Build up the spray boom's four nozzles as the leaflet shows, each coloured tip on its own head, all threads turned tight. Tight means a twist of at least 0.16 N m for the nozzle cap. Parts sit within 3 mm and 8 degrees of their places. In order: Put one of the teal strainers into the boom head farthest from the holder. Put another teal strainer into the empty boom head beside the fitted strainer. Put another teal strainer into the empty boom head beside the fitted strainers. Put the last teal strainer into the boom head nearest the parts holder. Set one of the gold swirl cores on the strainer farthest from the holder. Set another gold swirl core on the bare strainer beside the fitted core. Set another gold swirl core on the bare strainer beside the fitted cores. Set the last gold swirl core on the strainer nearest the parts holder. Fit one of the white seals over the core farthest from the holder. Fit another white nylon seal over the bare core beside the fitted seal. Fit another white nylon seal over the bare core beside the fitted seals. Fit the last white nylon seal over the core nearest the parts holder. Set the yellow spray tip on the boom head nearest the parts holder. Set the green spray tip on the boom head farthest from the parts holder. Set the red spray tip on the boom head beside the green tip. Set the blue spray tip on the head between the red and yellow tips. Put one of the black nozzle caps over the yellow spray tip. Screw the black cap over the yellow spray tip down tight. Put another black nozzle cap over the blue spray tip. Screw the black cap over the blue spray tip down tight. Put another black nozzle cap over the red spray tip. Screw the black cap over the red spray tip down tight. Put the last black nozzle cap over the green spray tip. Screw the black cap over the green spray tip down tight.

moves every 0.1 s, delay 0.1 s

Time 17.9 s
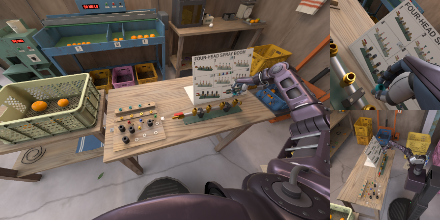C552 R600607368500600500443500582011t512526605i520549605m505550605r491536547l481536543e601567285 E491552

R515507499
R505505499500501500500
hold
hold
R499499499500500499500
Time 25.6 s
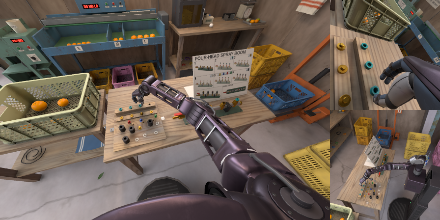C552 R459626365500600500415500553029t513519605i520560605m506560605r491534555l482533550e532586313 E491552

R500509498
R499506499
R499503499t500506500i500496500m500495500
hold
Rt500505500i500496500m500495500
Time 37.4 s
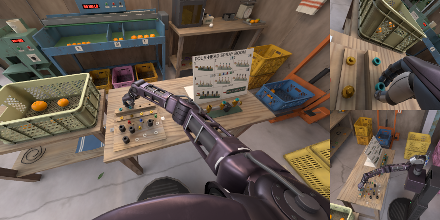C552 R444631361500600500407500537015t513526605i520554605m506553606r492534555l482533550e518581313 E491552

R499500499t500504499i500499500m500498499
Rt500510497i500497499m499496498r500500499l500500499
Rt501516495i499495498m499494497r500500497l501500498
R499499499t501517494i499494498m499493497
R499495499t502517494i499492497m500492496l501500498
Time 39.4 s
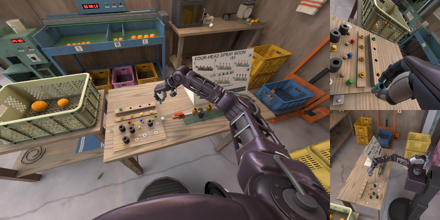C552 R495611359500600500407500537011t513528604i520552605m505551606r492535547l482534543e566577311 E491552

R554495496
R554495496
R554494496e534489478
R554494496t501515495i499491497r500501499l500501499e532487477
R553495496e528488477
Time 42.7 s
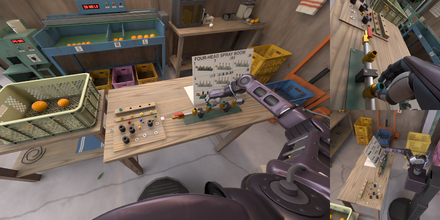C552 R564618355499600501407499537012t513527605i520552605m505551606r492535547l482535542e601570284 E491552

R499499500t500497500i500505500m500505500
R499493499t500493500i500509500m500509500r500500501l500500501
R498486499i500507500r500499503l501498503
R488481500i500503500r500498506l500499503
R476482500500501500500m500501500r500499505l500498505
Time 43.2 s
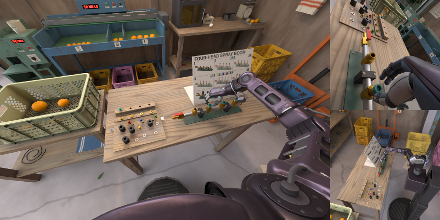C552 R563615355499600501407499536028t513520605i520560605m505559606r492535549l482534544e601569284 E491552

R461489500500502500500l500500503e495498509
R450496500500503500500r500500502l500500502
R444501501500503500500r500500502l500500501
R444503501500503500500l500500501
R443504501r500500502l501499502
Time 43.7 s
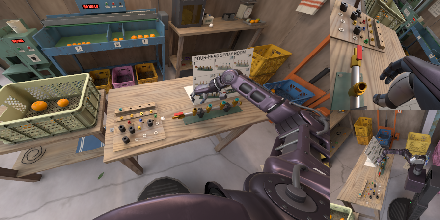C552 R540611355499600500408499540029t513519605i520560605m505560606r492534554l481533548e597570290 E491552

R443504500500502500500
R443504500500503500500
R443504500500503500500
R443504500500503500500
R443504500500503500500
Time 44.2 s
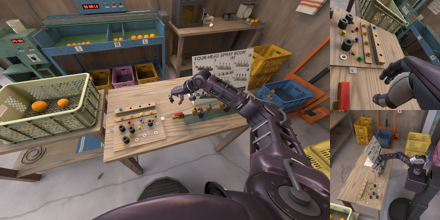C552 R511614356500600500410500544029t513519605i520560605m505560606r492534556l482533550e583576302 E491552

R444504500501503500500e462506520
R444504501501503500500
R443504500
R443504500500502500500
R443504500500503500500
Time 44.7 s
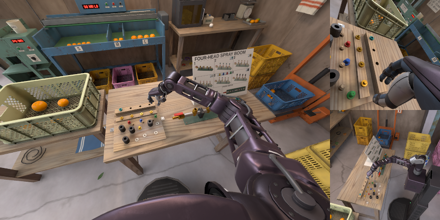C552 R482616356500600500412500548029t513519605i520560605m505560606r492534556l482533550e562580312 E491552

R443504500501503500500
R443504500501503501500
R443504500501503501500
R444504500500503500500
R445505500500503500500e444489497
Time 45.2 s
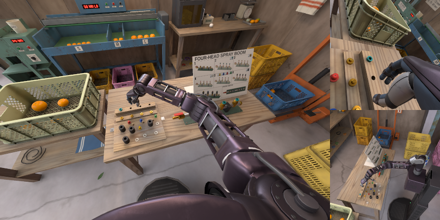C552 R449619357500600499416500554029t513519605i520560605m505560606r492534556l482533550e528581315 E491552

R449506500e449484495
R457507500501502500500e454482493
R471508500e466486493
R484508500e480492495
R494505500e491497498
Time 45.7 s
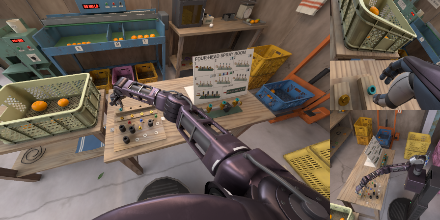C552 R431623357500600499417501556029t513519605i520560605m505560606r492534556l482533550e510574313 E491552

hold
hold
R500500500500501500500
R500500499
hold
hold
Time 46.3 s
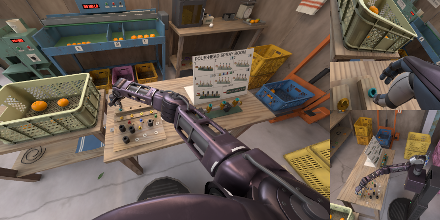C552 R430624357500600500418500557029t513519605i520560605m505560606r492534556l482533550e507573312 E491552

hold
hold
hold
R501499499
hold
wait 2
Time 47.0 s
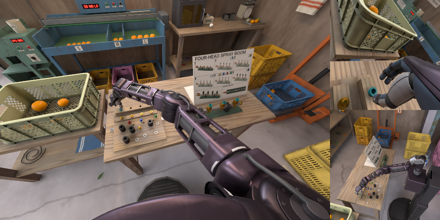C552 R430624357500600500418500557029t513519605i520560605m505560606r492534556l482533550e507573312 E491552

R500503499
R500507499
R500511498e498501499
R500513498e498500499
R500511499
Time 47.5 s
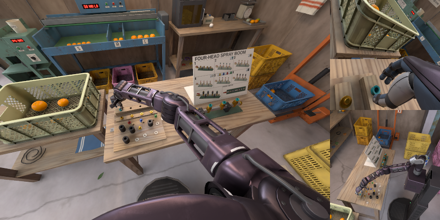C552 R430628357500600500418500557029t513519605i520560605m505560606r492534556l482533550e507574311 E491552

R500509499
R500506499
R500504499t500507500i500495500m501494500
hold
R500500499500499500500t500507500i500495500m500494500
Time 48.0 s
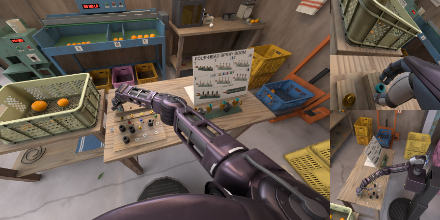C552 R430631357500600500418500557024t513521605i520558605m505557606r492534556l482533550e506575311 E491552

Rt500507499i500494500m500501500
Rt500507500i500495500
Ri500494500
Rt500504498i499498499m500497499
Rt501509496i498495498m500493498r500500498l500500499
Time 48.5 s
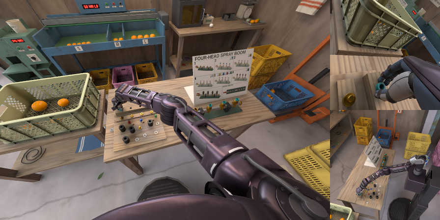C552 R430631357500600499417501556015t513527606i521552606m506556606r492534556l482533550e506575311 E491552

Rt502515494i498493497m499491497l500500498
R499499500t502515494i499492497r500500497l501500498
R500494500l501500498
R500488499t501515495m500495498r500500498l501500498
R500480499r500500498l500500498
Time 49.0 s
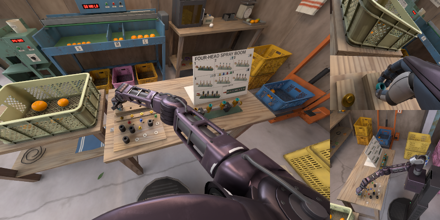C552 R430629357500600499417500556011t513528604i521551605m505552605r492534553l483533548e506575311 E491552

R504475499r500500498l500500498
R516475498
R531479497m500494498r500500498l500500498
R544484496500501500500
R552489495e559495512
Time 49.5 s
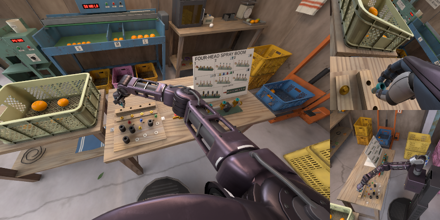C552 R439618357500600500417500556011t512528604i521551605m505553605r492533550l482533545e517571316 E491552

R556492494r500501498l500501499
R556494494
R555494494500501500500
R555494495
R555494495t503514495m500493497r499501499l500501499
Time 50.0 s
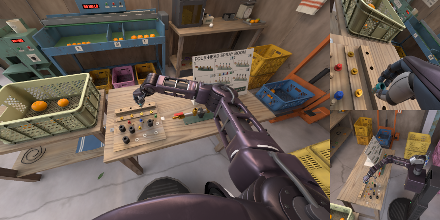C552 R467614354500600501418499557011t512529604i521552605m505553605r492534548l482534543e547570319 E491552

R556494495
R555494494499501500500e550491483
R555494494
R555494495
R554494495
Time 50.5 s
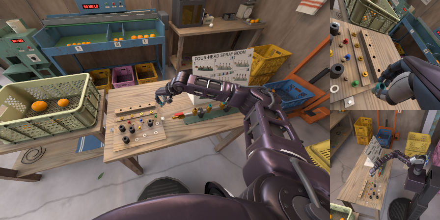C552 R496611352499600500419499558011t513528604i521552605m505553605r491535547l482535543e574566311 E491552

R554493495500501499500
R554493495
R554494495
R553495495
R548497495499501500500t501514496r500501500
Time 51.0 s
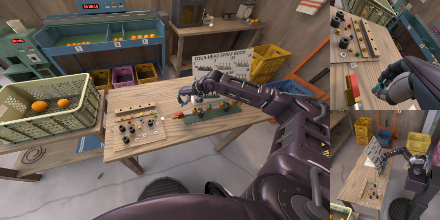C552 R528608350500600501419499559011t513528604i521552605m505553605r491535547l482535543e597561293 E491552

R541500496
R528503498
R515506498
R506505499
hold
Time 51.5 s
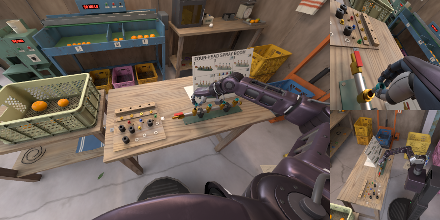C552 R542609349500600500420500560011t513528605i521552605m505552605r491536547l482535543e603560286 E491552

hold
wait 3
R498500500
R497500500
hold
hold
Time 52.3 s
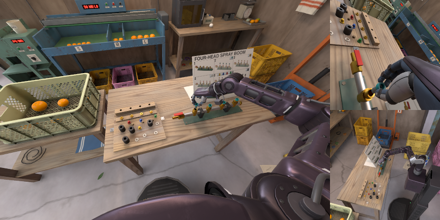C552 R541610349500600500420500560011t513528605i521552605m505552605r491536547l482535543e603560286 E491552

hold
R501502499
R502504499
R501506499
R500507499
R499509499
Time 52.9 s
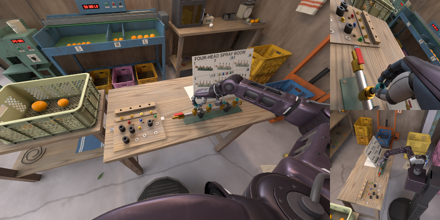C552 R542612349500600500420500560011t513528605i521552605m505552605r491536547l482535543e603560285 E491552

R499511499
R499511499
R499510499e500500500
R499508499
R499505499
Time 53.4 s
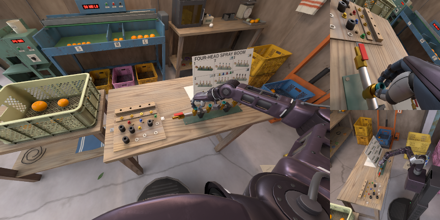C552 R542617349500600500420500560011t513528605i521552605m505552605r491536547l482535543e602562286 E491552

hold
hold
Rt500511496i498494498m500496498
Rt500504499i499498499m500498499
R499500500500499500500t500499500i500501500m500501500
R499499500t501497500i501503500m500503500
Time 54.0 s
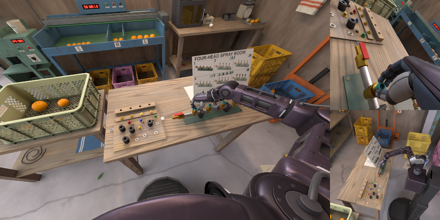C552 R542618349500600500420500560012t513528605i520552605m505553604r491536547l482535543e602562286 E491552

R499495499t500495500i501505500m500505500
R499490499t500491499i500508500m500508500r500500503l500500502
R499487499t500494500i499505500m500504501r500499503l500499503
R499488499r500498506l501498505
R499493500l500499503
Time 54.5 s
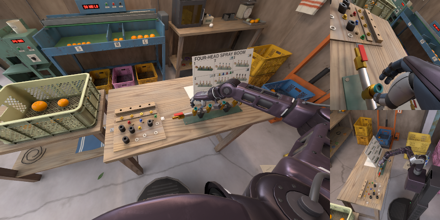C552 R542615349500600500419500559028t513519604i520560605m505560605r491535550l482534545e603560285 E491552

R499497500r500500503
Rr500500502l500500501
Rr500500502l501499502
Rl501500501
Rt499497500i499504501m500497498
Rt499488501i497514502m499486488
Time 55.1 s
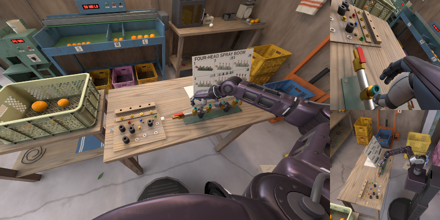C552 R542613349500600500419500559029t513519605i520560605m505560605r492534555l482533549e603560285 E491552

Rt500478500i497523500m499478473l500500501
Rt500475499i495523498m500482465
Rt500482498i495515497m501491474
Rm501499485l500500501
Rt500497499m500500493
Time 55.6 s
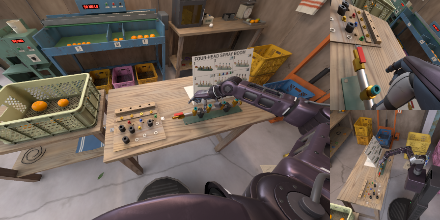C552 R542613349500600500419500559060t512490603i513589604m505536566r492534555l482533550e603560285 E491552

hold
R498500499t501506501i500495502
R493501500t501511498i500489497
R485502501500501499500t500514492i500489495
R473504503500503499500t500513487i500488486
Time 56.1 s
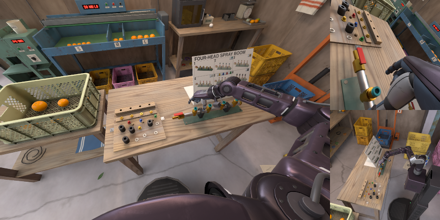C552 R539614349500600500420500560043t513501602i513577602m505536562r492534555l482533550e602561287 E491552

R463507504500505500500t500510489i500490489
R454509505500506500500t500511494i500490493
R449510505500506500500t501511497i501489498
R446510506501506500500t501512499i501488500e468511530
R446510506501506500500t501509500i501489500e465513528
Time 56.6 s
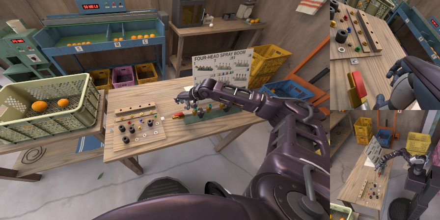C552 R516619352500600499426501567017t514519590i514560592m505536562r492534555l482533550e589567300 E491552

R447509506501506500500i501495500e462514526
R447510505500506500500i500496500
R447510505500506500500t500497500
R447511505500506500500t500497499i501494498m500500499r500500499l501500499
R453511505501506500500t500501499i500499499m500501500r500499500l501500500
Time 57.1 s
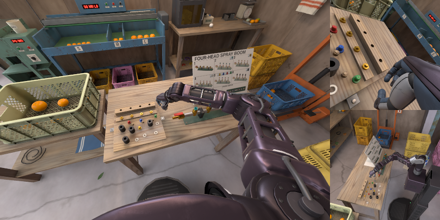C552 R491624355500600499433501574009t514523591i515553592m505536562r492534555l482533550e571573311 E491552

R462511503501505500500t500503499i500497499r500500499l500500499
R475510502501504501500t500504500i499502501m500500501r500500501l500500501
R486509500t500501500i500499500r500501500l499500500
R494506500t500501500i500502500r500500501l500500501
Ri500501500
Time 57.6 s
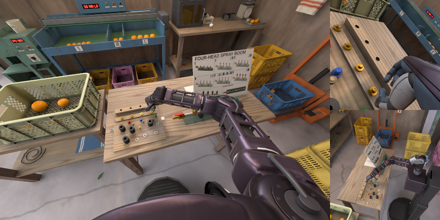C552 R477629356500600500438500579006t514525590i515552591m505536562r492534555l482533550e555579314 E491552

Rl501500500
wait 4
R500499498
hold
hold
hold
R499503499
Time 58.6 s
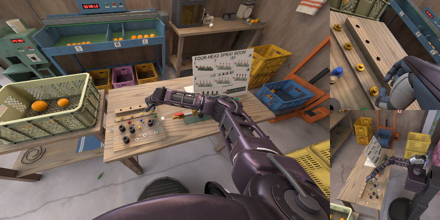C552 R477629356500600500438500579006t514526590i515553591m505536562r492534556l482533550e555580314 E491552

R500507498
R500511498
R500512499
R499511499
R499509499
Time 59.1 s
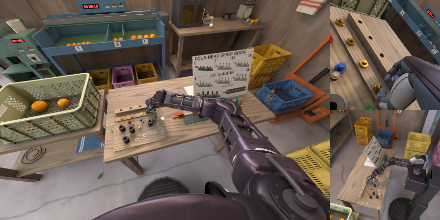C552 R477634356500600500438500579006t514526590i515553591m505536562r492534556l482533550e554582313 E491552

R499506499
R500503499t500504500i500495500
R500501499
Rt500504500i500495500
R499500499t500503500i501495500
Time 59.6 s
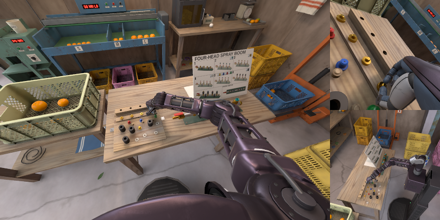C552 R477637356500600500438500578001t514529590i515549592m505536562r492534556l482533550e554583313 E491552

Rt500499500i500499499e499496502
Rt501501499i501497498m500500499r500500499l500500499
Rt501504497i501495496m500500497r500500497l500500498
Rt501505497
Rt501506497i501494497m500500497l501500498
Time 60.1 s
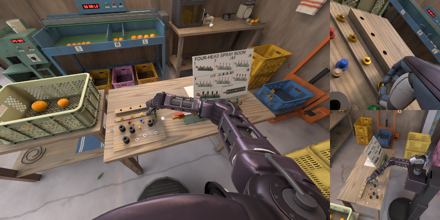C552 R477637356500600500438500579000t515529590i516547591m505536560r492534553l482533548e554583313 E491552

R499499499m500500497r500500498l501500498
R499496499t500504499i500496499r500500498
R499491499t500502500i500498500m500500497r500500498l500500498
R499484499r500500498
R500478499t500502499i500498499m500501499r500501498l500501499
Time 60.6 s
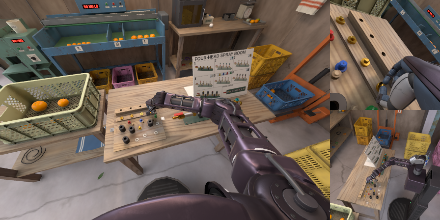C552 R477635356500600500438500578000t515529590i515547592m505536556r492534551l482533546e554582313 E491552

R505472500t500503499i500497499
R512470500
R527473501
R542479502500501499500t501504498i501496498
R551484504
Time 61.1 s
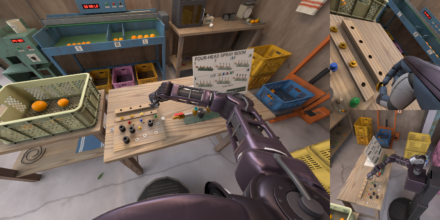C552 R488620357500600500438500579000t515529590i515547592m505537556r492534550l482534545e565574313 E491552

R553487504499501500500e543484484
R554489503499501500500t500504498
R554489503
R555488504500501500500
R554490504500501500500
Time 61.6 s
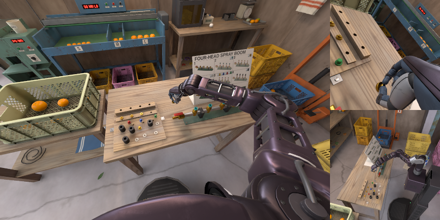C552 R514615359500600500440500580000t515529590i516547592m505537556r492534550l482534545e583568305 E491552

R554492504500502500500
R555493504
R555495504500501499500
R555497504500501499500
R555498504
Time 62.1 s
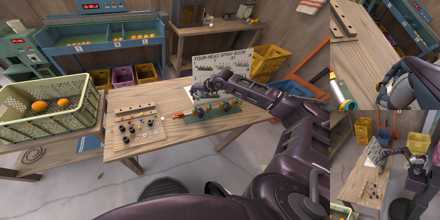C552 R543611362500600500441500581000t514529590i516547592m505537556r492534550l482534545e597563293 E491552

R556498504500501500500
R554498503500501500500
R554498503500502499500t501505498i501495498r500501499l500500499e509492487
R555498504t501506497i501494497m500500499l500501499
R556497505t501507497m500500498r500501498l500501499
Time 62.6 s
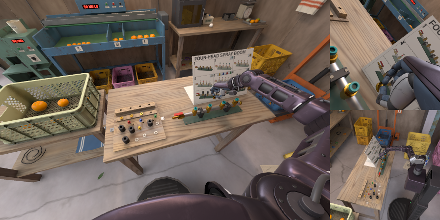C552 R572610364500600500444500583000t515529590i516547592m505537556r492535549l482534545e604559283 E491552

R555498504500501500500i501493496l500501499
R554499503t501508496m500501498
R548501503500501499500l500500499
R541503503r499501499
R528506502
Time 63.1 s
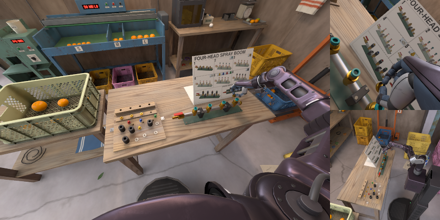C552 R600610367500600500445500583000t514529591i516547592m505538553r492536548l482535543e604559283 E491552

R516508501
hold
R500501499t501505498i500495497
Rt501504498i500496498m500499501r500500501
R499499499501501500500m500499502r500499502l501500501
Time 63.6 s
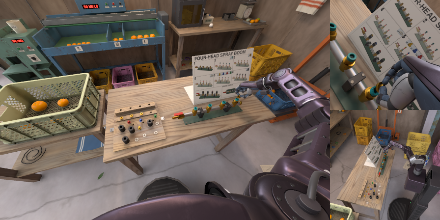C552 R607613367500600499445501583000t515529591i515547592m505538553r491536547l482535543e602561287 E491552

Ri501497498l501499502
R499499499500500500500m500500502
hold
hold
hold
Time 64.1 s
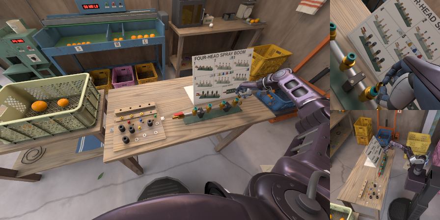C552 R607613367500600500445500584000t515529591i516547592m505537556r491535549l482534545e602561286 E491552

hold
R498499500
hold
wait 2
R500500500500500496500
R500503500499500493500
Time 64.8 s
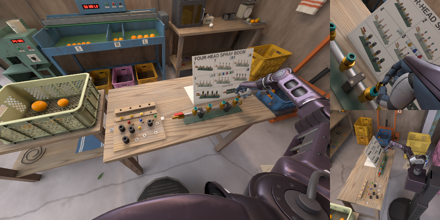C552 R606613367501600500445500584000t515529591i516547592m505537556r491535549l482534545e602561286 E491552

R500504499499500494500
R499505499
R499506499
R499506499
R498504499
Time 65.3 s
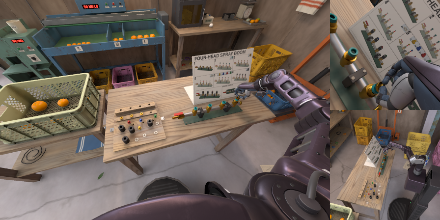C552 R607616368507600499445505584000t515529591i516547592m505537556r491535549l482534545e602561286 E491552

R498501499
hold
hold
hold
hold
